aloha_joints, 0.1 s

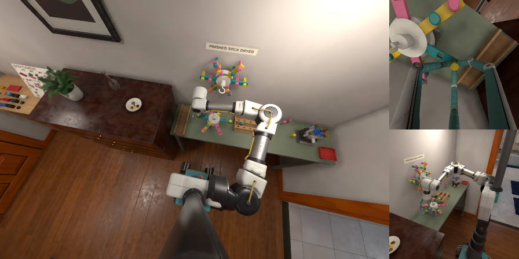R joints 101 15 -102 106 91 -77 1, 536 78 942, 8 2 -100, 0 100 2, 17, tips 0 -13 199, 13 8 198, -14 8 198. Torso joints 355. Base. Camera 63 7 1854, 35 8 -93, 21 -98 0
[1.768, 0.268, -1.786, 1.857, 1.585, -1.348, 0.013, 0.10, 0.000, -0.013, 0.199, 0.013, 0.008, 0.198, -0.014, 0.008, 0.198, 0.355, 0.000, 0.000, 0.000]

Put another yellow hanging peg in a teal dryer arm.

[1.745, 0.267, -1.806, 1.855, 1.556, -1.328, 0.017, 0.01, 0.000, 0.004, 0.192, -0.010, -0.005, 0.188, 0.009, -0.005, 0.188, 0.355, 0.000, 0.000, 0.000]
